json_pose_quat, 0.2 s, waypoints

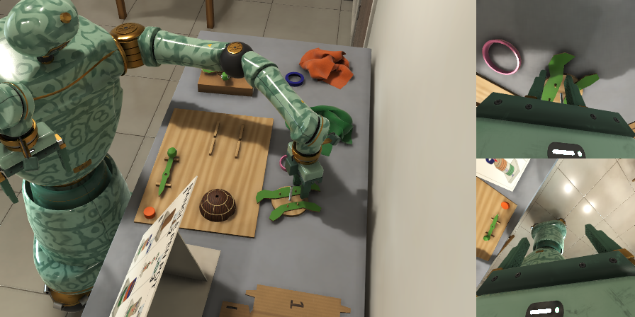R 430 -180 234, 0 0 -100, 0 -100 0, 110. L 701 342 20, -1 -1 -100, 91 -40 0, 36. Base. Camera 1206 -338 1047, -50 45 -74, 68 74 0
{"right": {"position": [0.430, -0.180, 0.234], "rotation": [0.000, -1.000, 0.000, 0.001], "gripper": 0.110}, "left": {"position": [0.701, 0.342, 0.020], "rotation": [0.002, 0.838, 0.546, -0.005], "gripper": 0.036}, "base": [0.000, 0.000, 0.000]}

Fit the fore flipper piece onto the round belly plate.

{"right": {"position": [0.431, -0.180, 0.234]}, "left": {"position": [0.701, 0.343, 0.036], "rotation": [0.000, 0.838, 0.546, -0.007]}}
